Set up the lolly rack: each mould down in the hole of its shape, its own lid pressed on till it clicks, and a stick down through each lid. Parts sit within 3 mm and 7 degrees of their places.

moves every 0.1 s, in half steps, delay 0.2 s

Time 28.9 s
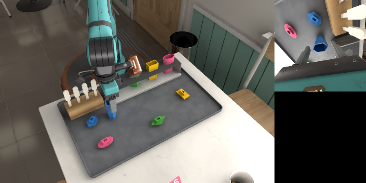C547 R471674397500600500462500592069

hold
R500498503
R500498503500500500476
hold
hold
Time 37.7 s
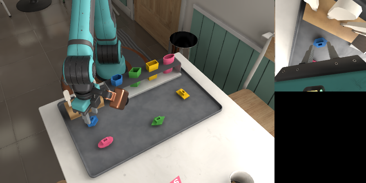C547 R453684389500600500538500592042

R501512501
hold
hold
R500498503
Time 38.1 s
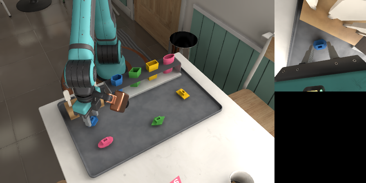C547 R453687389500600500538500592042

R500498503499500499475
hold
hold
hold
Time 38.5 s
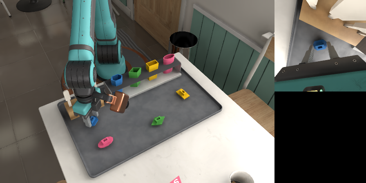C547 R453687389500600500538500592042

hold
hold
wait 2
R501476504500506500500
R504452507500514500500
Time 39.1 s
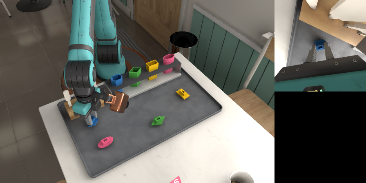C547 R453687389500600500538500592025

R513418523500526500500
R525400540500536500500
R538394560500542500500
R548404578500544500500
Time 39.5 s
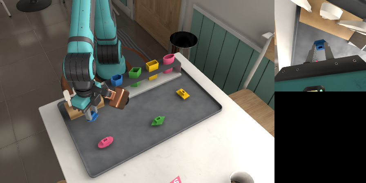C547 R454679391500600500547500588025

R557422594500544500500
R562438603500544500500
R568456608500544500500
R568470608501542499500
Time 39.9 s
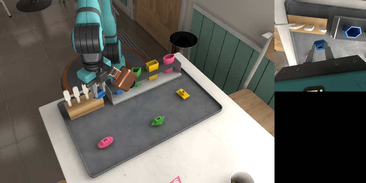C547 R464662407500600499571501570025

R559488592501536499500
R543498569501526499500
R523504538501516499500
hold
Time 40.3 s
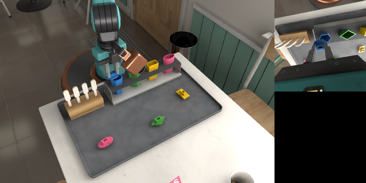C547 R473658422500600499584501554025

hold
hold
R501510501
R501522501497500500500
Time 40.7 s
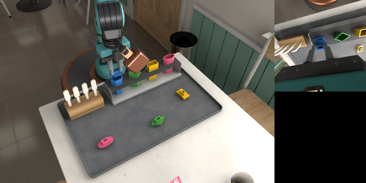C547 R475659425500600500587500550025

R501530501
R500526503499500499500
R500522503
R500518503
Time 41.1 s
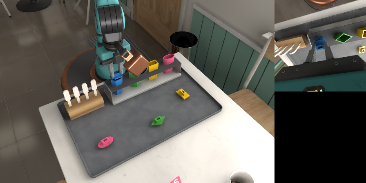C547 R476663425500600499587500550025

R499516501
R500520503
hold
R501520501
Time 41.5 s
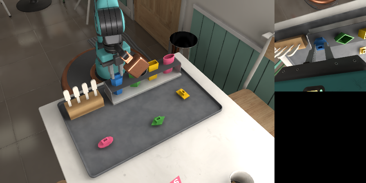C547 R475665425501600499587500550025

hold
hold
R500508503
R500498503500500500516
R500496503
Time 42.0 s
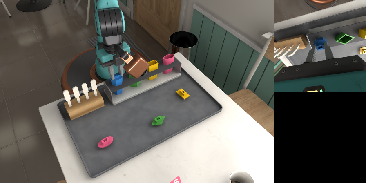C547 R476665425501600499587500550025

hold
hold
hold
R500496503
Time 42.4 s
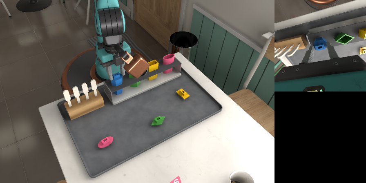C547 R476665425500600499587500550041

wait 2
R499480496
R497462481500498500500
R491456449500496500500
R486468413500494500500
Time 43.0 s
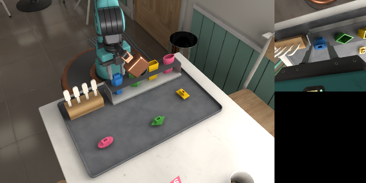C547 R476663425501600499587500550041

R482492384500492500500
R481514374500492500500
R481532374500492500500
R481542377500494500500
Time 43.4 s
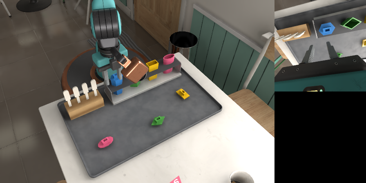C547 R474659409501600499585500553041

R481548380500492500500
R482552381499492501500
R482558384499492501500
R485560390499494501500
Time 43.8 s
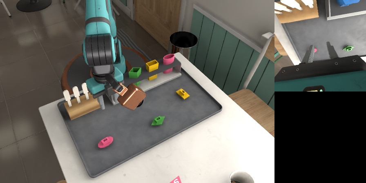C547 R470668385501600500582499557041

R488554412499494501500
R492542437
R496522469
R498508489
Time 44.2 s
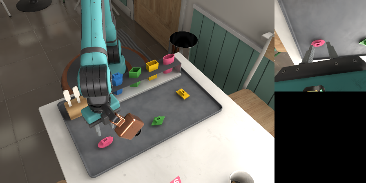C547 R468678368500600500580500560041

hold
hold
hold
R501520501
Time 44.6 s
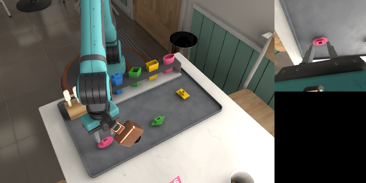C547 R467679366500600500580500560041

R501542501
R500542503
R500524503
R500510503
R500508503
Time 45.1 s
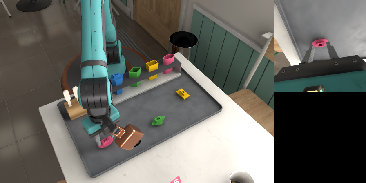C547 R468685366500600500580500560041

R501508501
R501504501
R501500501
hold
